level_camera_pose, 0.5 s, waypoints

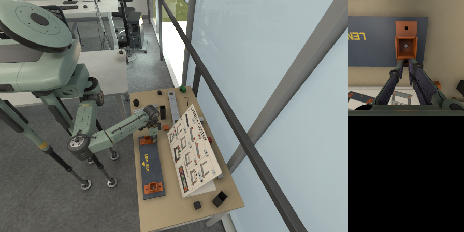R -95 900 582, 0 100 0, -21 0 98, 12. Base. Camera 939, 3 76 65, 100 -4 0
R476725395500600500479500598012 B500500500

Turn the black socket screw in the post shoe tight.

R476725395500600500496500600000
